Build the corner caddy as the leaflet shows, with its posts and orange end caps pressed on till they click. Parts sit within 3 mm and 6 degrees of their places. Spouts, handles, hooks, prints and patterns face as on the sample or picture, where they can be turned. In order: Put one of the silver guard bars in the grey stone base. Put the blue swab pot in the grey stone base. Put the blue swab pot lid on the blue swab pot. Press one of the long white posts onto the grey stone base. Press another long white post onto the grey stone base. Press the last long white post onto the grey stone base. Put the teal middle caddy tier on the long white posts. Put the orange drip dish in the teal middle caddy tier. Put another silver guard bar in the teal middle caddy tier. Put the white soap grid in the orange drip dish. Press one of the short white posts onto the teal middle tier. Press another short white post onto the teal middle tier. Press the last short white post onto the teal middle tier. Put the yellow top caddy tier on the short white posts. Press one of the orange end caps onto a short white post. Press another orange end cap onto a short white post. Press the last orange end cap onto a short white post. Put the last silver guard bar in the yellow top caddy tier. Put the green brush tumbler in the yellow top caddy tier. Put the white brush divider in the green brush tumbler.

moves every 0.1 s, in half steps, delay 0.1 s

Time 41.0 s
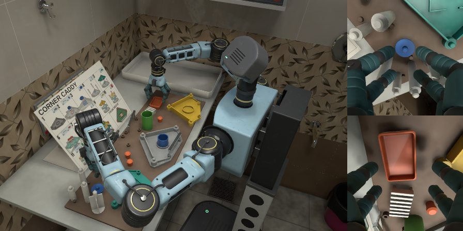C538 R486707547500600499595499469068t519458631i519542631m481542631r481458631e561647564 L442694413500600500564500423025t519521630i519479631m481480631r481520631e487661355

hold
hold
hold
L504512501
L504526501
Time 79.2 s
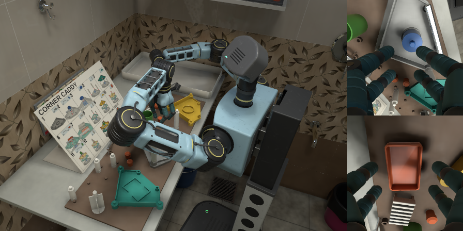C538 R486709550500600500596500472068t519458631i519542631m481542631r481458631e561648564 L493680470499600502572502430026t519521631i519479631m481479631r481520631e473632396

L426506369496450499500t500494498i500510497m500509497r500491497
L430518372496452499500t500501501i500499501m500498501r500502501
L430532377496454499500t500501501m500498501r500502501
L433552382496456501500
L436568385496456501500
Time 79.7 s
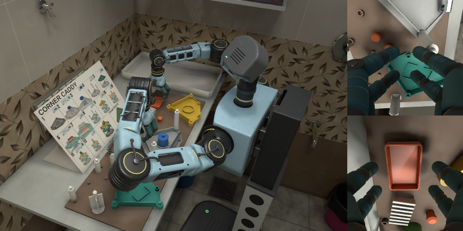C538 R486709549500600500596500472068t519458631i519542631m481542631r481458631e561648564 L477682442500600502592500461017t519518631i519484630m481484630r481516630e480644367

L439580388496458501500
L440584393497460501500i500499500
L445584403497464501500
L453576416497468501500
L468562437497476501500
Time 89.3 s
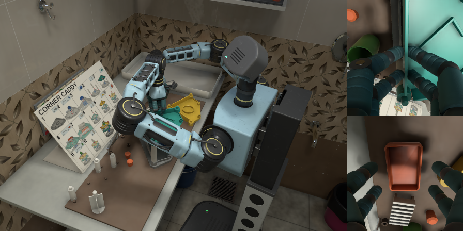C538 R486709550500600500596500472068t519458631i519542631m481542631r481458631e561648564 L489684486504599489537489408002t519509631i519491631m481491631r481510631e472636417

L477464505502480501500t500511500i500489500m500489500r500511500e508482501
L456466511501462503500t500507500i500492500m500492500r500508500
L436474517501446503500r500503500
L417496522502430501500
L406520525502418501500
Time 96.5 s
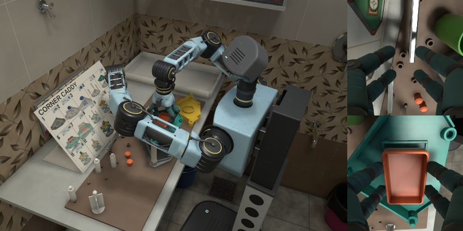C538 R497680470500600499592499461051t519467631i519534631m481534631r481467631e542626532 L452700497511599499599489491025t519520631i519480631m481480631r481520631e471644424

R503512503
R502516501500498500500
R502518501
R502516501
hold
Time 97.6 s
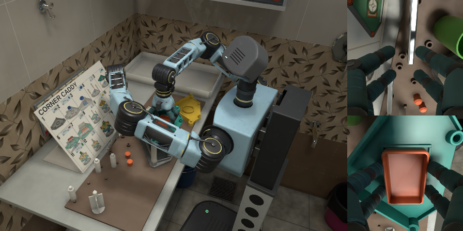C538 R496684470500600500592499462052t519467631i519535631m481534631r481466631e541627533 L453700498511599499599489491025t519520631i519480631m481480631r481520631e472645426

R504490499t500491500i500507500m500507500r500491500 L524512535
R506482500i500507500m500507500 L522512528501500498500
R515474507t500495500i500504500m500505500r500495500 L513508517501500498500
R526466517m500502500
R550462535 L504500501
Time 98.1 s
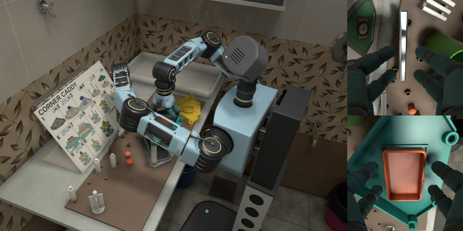C538 R497681471501600499592499462067t519458631i519542631m481542631r481458631e542626533 L457702505514599499599486491025t519520631i519480631m481480631r481520631e474647433

R571462552
R592468565
R606474576
R613478580
R613482580503500499500
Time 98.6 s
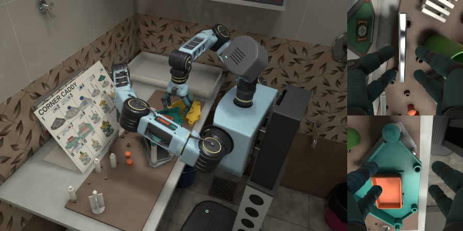C538 R513674482499600499592500462068t519458631i519542631m481542631r481458631e555623547 L458703505514599499599486491025t519520631i519480631m481480631r481520631e474647433

R603486571
R590492560
R568500545
R545504529
R522504516
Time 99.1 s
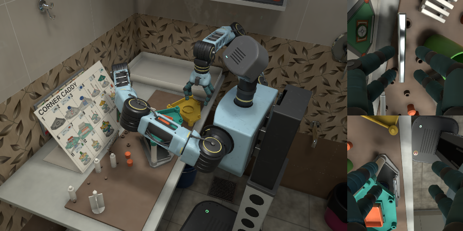C538 R534671497499600500592501462068t519458631i519542631m481542631r481458631e574626561 L458702506514599499599486491025t519520631i519480631m481480631r481520631e474647433

hold
hold
hold
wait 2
R503498497
hold
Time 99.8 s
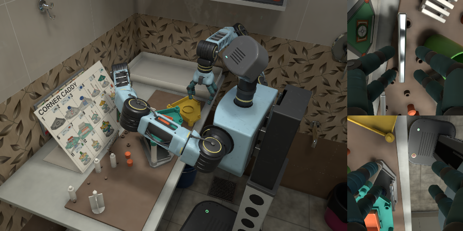C538 R537672499500600500592500462068t519458631i519542631m481542631r481458631e577628563 L458702505514599499599486491025t519520631i519480631m481480631r481520631e474647433

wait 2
R501500498 L501514498
L501528498
L501536498e499512504
L501534498t500495500i500505500m500505500r500495500
L503526499
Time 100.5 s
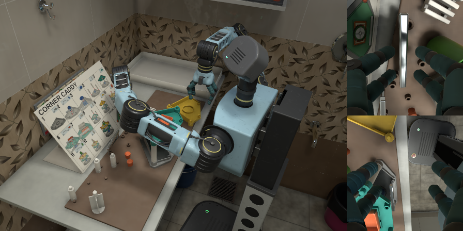C538 R537672499500600500592500462068t519458631i519542631m481542631r481458631e577627563 L458707505514599499599486491025t519520631i519480631m481480631r481520631e474649433

L503518499t500494500i500505500m500505500r500495500
Lt500494500i500505500m500505500r500495500
Lt500495500i500505500m500505500r500495500
Lt500497499i500504499m500504499r500496499
Lt500492496i500512495m500512495r500488495
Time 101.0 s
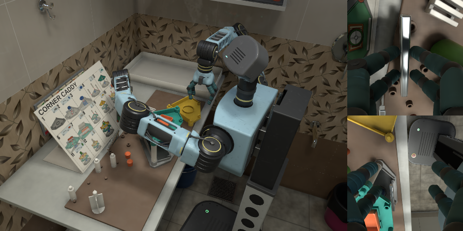C538 R537672499500600500592500462068t519458631i519542631m481542631r481458631e577627563 L458710506514599499599486491010t519513631i519486631m481486631r481514631e474650433

Lt500488494i500518491m500518491r500482491
Lt500490495i500517492m500516493r500485493
L503492497t500490495i500518491m500517492r500484492
L504480495500502500500t500488495i500520490m500519491r500482491
L508460488i500521490m500520490r500481491
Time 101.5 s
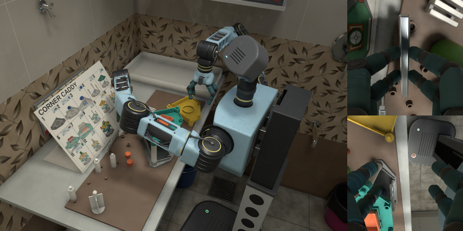C538 R537672499500600500592500462068t519458631i519542631m481542631r481458631e577627563 L458710506514599499599486491006t519510630i519488630m481488630r481511630e473650433

L516438478500504500500t500487494i500523488m500522489r500480490
L527412460500506500500
R501498498 L537394445500508500500i500522489m500521489e496442442
R495500509500504500500 L547384433500508500500e499438432
R486500523500510500500 L555382425500510500500e502440427
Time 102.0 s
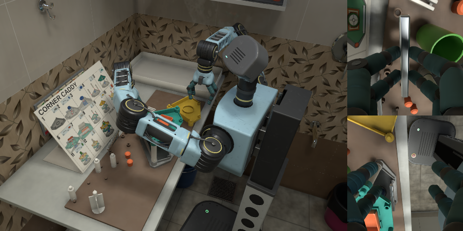C538 R537672499500600500592500462068t519458631i519542631m481542631r481458631e577627563 L461696500513599499598486487006t519510630i519488630m481489630r481511630e472642426

R467500544500520500500 L568390419498512499500e504452423
R446502558500530500500 L580404414498514499500e506458422
R418502560502538501500 L595426413499518497500e508466423
R395502552502544501500 L608446413499518497500e509474427
R379502524502544501500 L621468417497520497500e510482436
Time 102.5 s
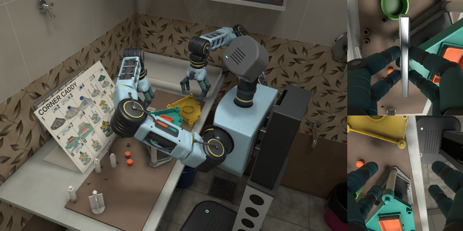C538 R528672509501600499585499447068t519458631i519542631m481542631r481458631e578630565 L477673483512599498597488478006t519510630i519488630m481489630r481511630e473631408

R369504496501542503500 L627488423497520497500e510488449
R366502466503538503500 L623502437497518497500e509490465
R368502445503534503500 L608512451499514497500
R371502431503530503500 L582516467499510497500
R377502425501526504500 L555516478499508497500
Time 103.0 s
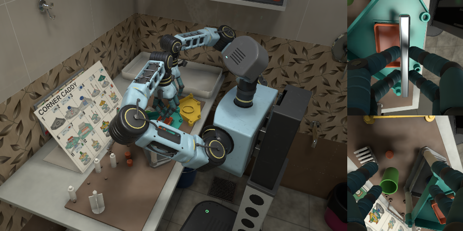C538 R499672508502600500565499424068t519458631i519542631m481542631r481458631e559628554 L502670467512599496593487465006t519510630i519488630m481489630r481511630e475628397

R389506427501522504500 L529512488
R406510432501520504500 L514506496
R432514449501514504500
R457518465499510504500
R479522481 Lt500488495r500481491
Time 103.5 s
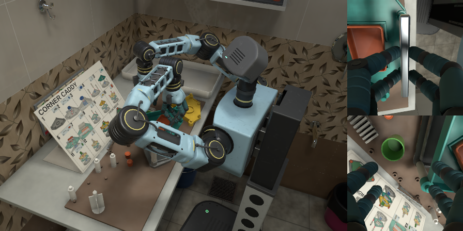C538 R476674493501600501551500414068t519458631i519542631m481542631r481458631e540629533 L509673464513599495591486462006t519510630i519488630m481489630r481511630e475628397

R492522491
R499518497
R502512501
R502506501
hold
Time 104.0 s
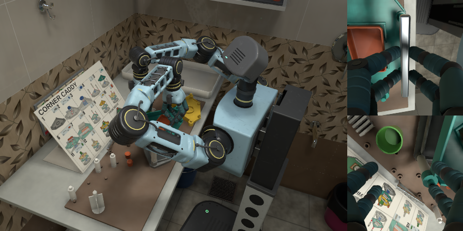C538 R473679491500600500549500413068t519458631i519542631m481542631r481458631e538631531 L509673464513599495591486462006t519511630i519488630m481489630r481511630e475628397

hold
Lt500488495i500521489m500520490
hold
L504498501
hold
L503500503
hold
L502500501
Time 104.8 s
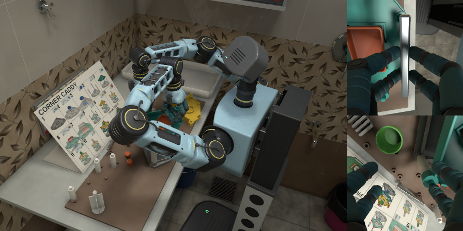C538 R473679491500600499549499413068t519458631i519542631m481542631r481458631e538632531 L509673464513599495591486462006t519511630i519488630m481489630r481511630e475628397

hold
hold
L503502499503502503500
L504504499504502506500
L504508499504502508500
Rm500500499 L503512499
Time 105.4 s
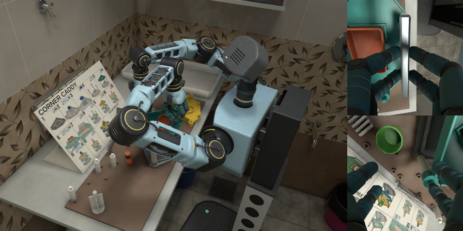C538 R473679491500600499549499413068t519458631i519542631m481542631r481458631e538632531 L509673465511599496591488461006t519511630i519488630m481489630r481511630e475628396

L503518499
L503520499
L502520501
L503518499
Rm500499501 L503512499t500489495r500482491
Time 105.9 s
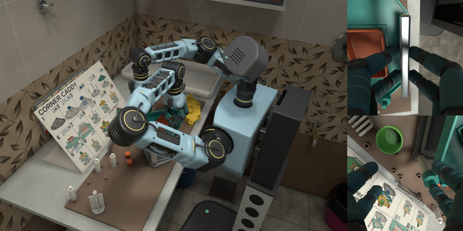C538 R473679491500600500549500413068t519458631i519542631m481543630r481458631e538632531 L509677464509600497591490460006t519511630i519488630m481489630r481511630e475628396

hold
hold
hold
R502494501 L502500501t500494498i500511495m500510496r500490496
R504488501502496501500 L502498501t500500501i500499500m500499500r500500501
R504482508502488501500 L502496501t500502500i500498500m500498500r500502500
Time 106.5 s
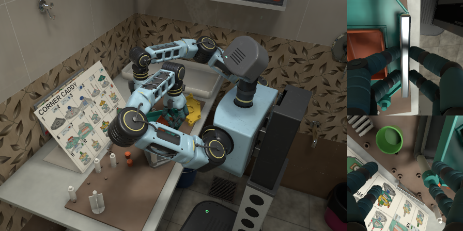C538 R473678491500600500549500413068t519458631i519542631m481542631r481458631e538632531 L509678464509600497591490460007t519511630i519488630m481488630r481511630e475629396

R504480514500476500500t500494500i500506500m500506500r500494500 L503494499t500504500i500496500m500496500r500504500
R506488527500458500500t500491500i500509500m500509500r500491500 L503490499t500507500i500494500m500494500r500507500
R507500536500440500500 L499482497t500508500i500494500m500493500r500507500
R509516545500426500500e511510533 L485474493499494502500t500505500m500495500
R509526549500420500500 L466470483499486502500t500506500i500494500m500494500r500506500
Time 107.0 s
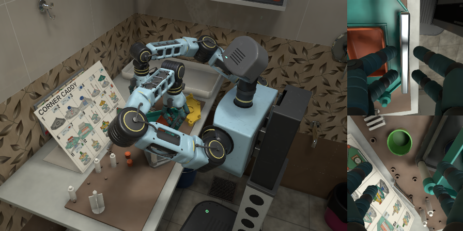C538 R473676496500600500572500431083t519450631i519549631m481549631r481451631e539632533 L509676464509600497591490461021t519519631i519481631m481481631r481518631e475629396

R509532551500416500500 L434476469499474504500t500506500i500494500m500494500r500506500
R509532549500414500500 L406486453498466506500e507518431
R509534551500414500500 L382506441498458508500
R509534551500414500500 L371524436498452508500
R509534551500414500500 L370544435499450508500
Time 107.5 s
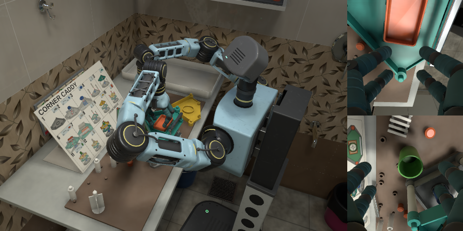C538 R475684507500600500599500489085t519449631i519550631m481550631r481450631e542636542 L490673455507600498598493483034t519525631i519475631m481475631r481525631e476632384

R509534551502414501500 L371558436499452508500
R511534552502414501500 L375574437499454510500
R511534552500414500500 L380584441497456510500
R511540552500414500500 L395586448498460508500
R509546549500416500500 L410580454500466506500e508532475
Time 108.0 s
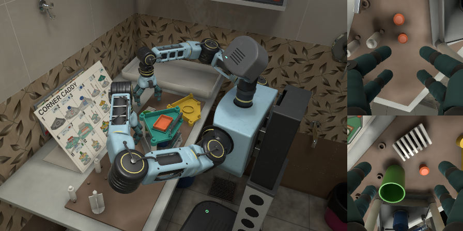C538 R476691519500600500585500552085t519449631i519550631m481550631r481450631e546642550 L462688442503600500598497518035t519526631i519475631m481475631r481525631e478644370

R509556545500426500500 L433566466500474506500
R507560536500438500500 L455548477500484506500
R506558527499456502500 L478528489
R505548518499472502500 L491512495499496502500
R505530510500486500500 L501502498499498502500
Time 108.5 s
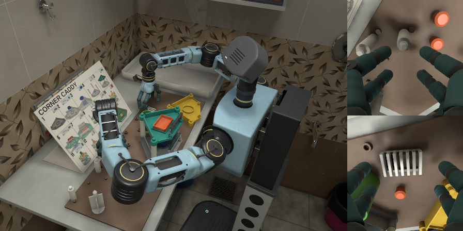C538 R477704527500600500550500586085t519449631i519550631m481550631r481450631e548649555 L450700436501600500594499533035t519526631i519475631m481475631r481525631e479649366

hold
hold
hold
R503514499
R502528501
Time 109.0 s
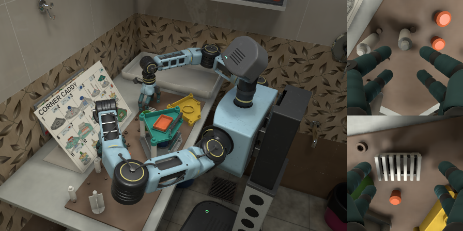C538 R478707528501600500547500588085t519449631i519550631m481550631r481450631e549651556 L449700436500600500594500534035t519526631i519475631m481475631r481525631e479650365

R502536501
R502534501t500506500i500496500m500495500r500504500
R502528501
R504518501t500506500i500496500r500504500
R506514502t500506501i500496500m500495500r500499500
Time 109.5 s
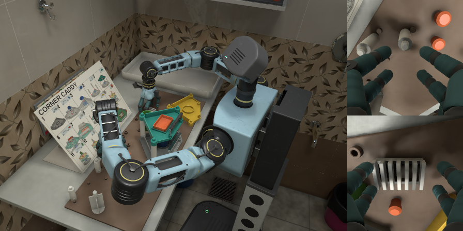C538 R477713527500600499547501588079t519452631i519548631m481547631r481451631e548654556 L449700436500600500594500534035t519526631i519475631m481475631r481525631e479650365

Rt500501501i500496500m500495500r500499500
R504512506503500499500i500495500
Rt500506501i500494500m500494500r500508501
Rt500509500i500492500m500492500r500512501
Rt500509500i500491500m500491500r500513501
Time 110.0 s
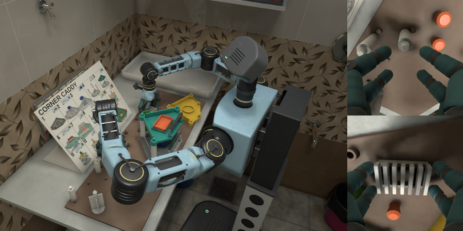C538 R477715528500600500547500588071t519455631i519542631m481541631r481453631e549655557 L449700436500600500594500534035t519526631i519475631m481475631r481525631e479650366

Rt500509499i500488499m500489499r500513499 L503498499
R503496499t500509499i500486499m500487499r500513499
Rt500510500i500484499m500485499r500514500
R504496501t500510500r500515500
Rt500511499i500483498m500483498r500516499
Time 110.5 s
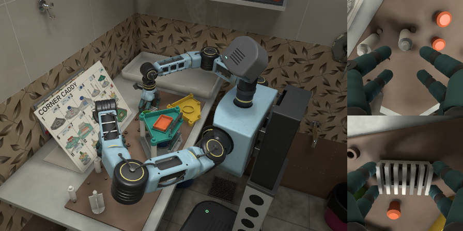C538 R477715528500600500547500588068t519458631i519542631m481540631r481456631e549655557 L449700436500600500594500534035t519526631i519475631m481475631r481525631e479650365

Rt500510500i500485499m500485499r500514500
Rt500509500i500487499m500487499r500511500
Rt500507500i500489499m500489499r500509500
R502496501t500506500i500491500m500491500r500508500
R503490499r500507500
R503472499
R504448499t500507500i500489499m500488499r500508500e501472496
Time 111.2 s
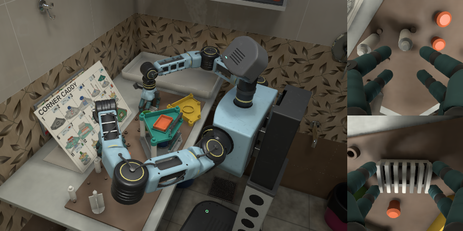C538 R478714528500600500547500588069t519457631i519542631m481541631r481456632e549654557 L449700436500600500594500534035t519526631i519475631m481475631r481525631e479650365

R506420496i500487499m500487499r500510500
R506396487t500508500
R512384470i500488499
R518384449500498500500i500489500m500488499r500509500
R527390429500496500500
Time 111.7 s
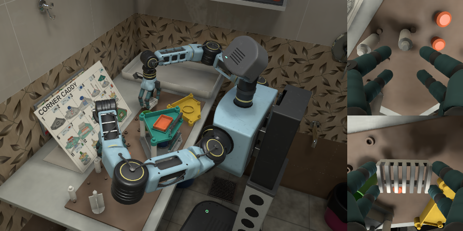C538 R478696526500600500547500588068t519457631i519541631m481540631r481456632e549646555 L449700436500600500594500534035t519526631i519475631m481475631r481525631e479649365

R533400410
R537408396500496500500
R540416389498496499500
R544428384498494499500
R545446378
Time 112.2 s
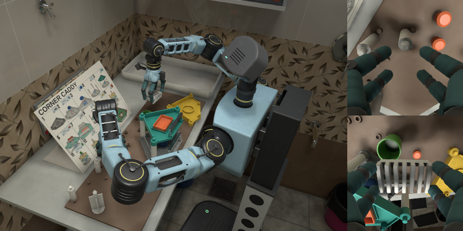C538 R485674506499600501544500590068t519457631i519542631m481540631r481456632e547635548 L449700436500600500594500534035t519526631i519475631m481475631r481525631e479649365

R547468374501494498500e478466443
R547488374499494497500
R541508385498494499500
R534526406
R525534435
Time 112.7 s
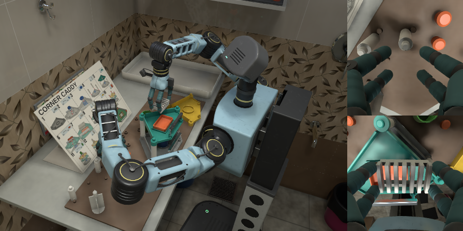C538 R494668479500600501540499591068t519457631i519542631m481540631r481456632e542628536 L449700436500600500594500534035t519526631i519475631m481475631r481525631e479649366

R516536463
R510528482
hold
hold
R502500501500498500500
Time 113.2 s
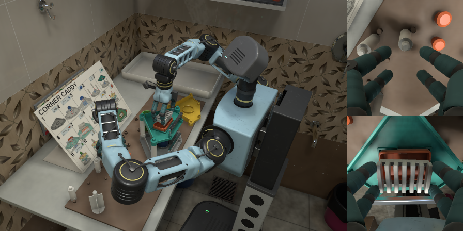C538 R497674470500600500540500592068t519457631i519542631m481540631r481456632e540630533 L449700436500600500594500534035t519526631i519475631m481475631r481525631e479649366

hold
hold
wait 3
R503500503
hold
hold
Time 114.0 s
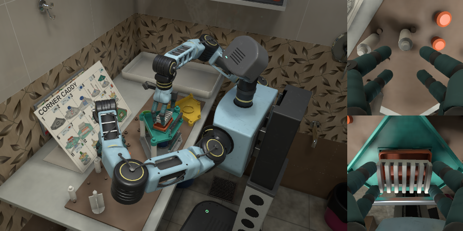C538 R497674470500600500539500592068t519457631i519542631m481540631r481456632e539630532 L449700436500600500594500534035t519526631i519475631m481475631r481525631e479649366

hold
R504502501499498502500
R503506503499496502500
R501510503
R501514503502496501500
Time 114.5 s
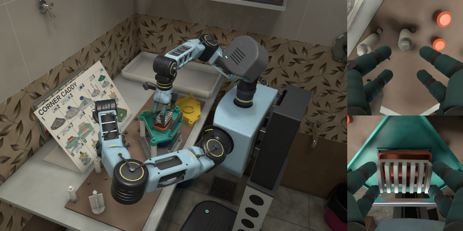C538 R497675470499600500538500593068t519457631i519542631m481540631r481456632e540630533 L449700436500600500594500534035t519526631i519475631m481475631r481525631e479649366

R501518503
R504522501
R504522501
R504520501
R504512501
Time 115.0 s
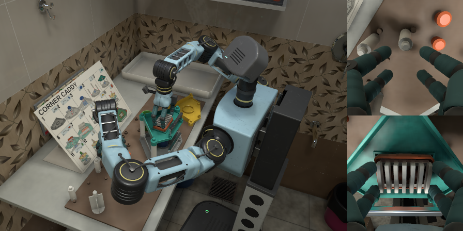C538 R497680470499600501536499593068t519457631i519542631m481540631r481456632e539632534 L449700436500600500594500534035t519526631i519475631m481475631r481525631e479649366

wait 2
Rt500506500i500491499m500491499r500507500
R502498501t500502500i500497500m500497500r500502500
Rt500499500i500501500m500501500r500499500
R502494501t500497500i500503500m500503500r500497500
R504488501t500495500i500505500m500505500r500495500
R503480503t500492500i500509500m500510500r500491500
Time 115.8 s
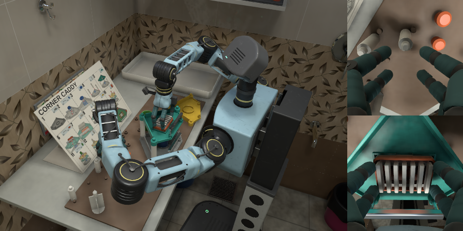C538 R497680470499600501537499593073t519455631i519544631m481543631r481454631e539632534 L449700436500600500594500534035t519526631i519475631m481475631r481525631e479649366

R506468513499496502500t500494500i500507500m500508500r500495500
R508458528500490500500t500507500i500494500m500493500r500506500
R513458550500480500500t500512500i500489500m500489500r500511500
R519464573500470500500t500512500
R523476591500462500500t500512500i500489500m500489500r500510500
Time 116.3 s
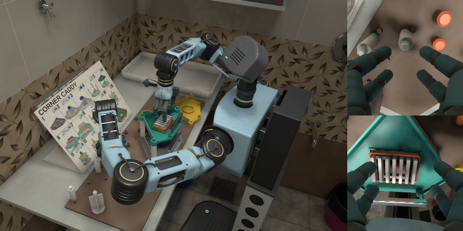C538 R498673476499600501529500596068t519458631i519542632m481541631r481455632e541631537 L449700436500600500594500534035t519526631i519475631m481475631r481525631e479649366

R525486605501458498500t500512500i500489500m500489500r500511500
R527498612501456498500t500512500i500489500m500488500r500511500
R528506616501454498500t500512500i500488500m500488500r500511500
R528518616501454498500t500512500i500487500m500487500r500512500e563534573
R527528614501454498500t500505500i500489500m500494500r500513500e570526564
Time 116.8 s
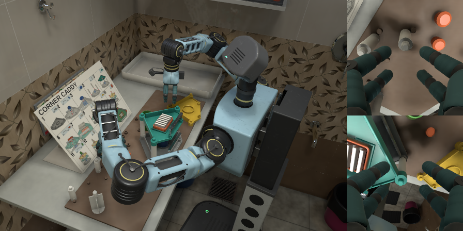C538 R503671499499600500497500600037t519475631i519528632m481527632r481469632e552635553 L449700436500600500594500534035t519526631i519475631m481475631r481525631e479649366

R526540609501456498500t500505500i500493500m500494500r500506500e574522557
R525550605502458501500i500496500m500496500r500507500e571530552
R525562600502460501500t500504499i500495498m500494498r500504498e565540546
R522572595502462501500t500507498i500490497m500489497r500510497
R523578593501462498500t500501500i500500499m500499500r500502500
